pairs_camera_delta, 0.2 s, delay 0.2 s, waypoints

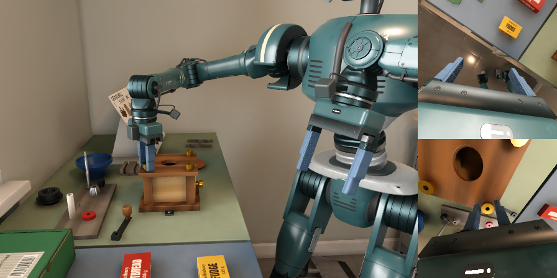R -169 68 883, -1 96 28, 61 22 -76, 32. L 198 61 552, -29 95 14, -39 -25 89, 102. Base. Camera 444, 0 -96 -28

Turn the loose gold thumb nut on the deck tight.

R: position x=+0 y=+0 z=+0 rotation rx=+0.0 ry=+13.9 rz=+4.0 grip=-15 | L: position x=+0 y=+1 z=+0 rotation rx=+0.2 ry=+0.3 rz=-0.1 | base forward=+0 left=+0 turn_left=+0.0
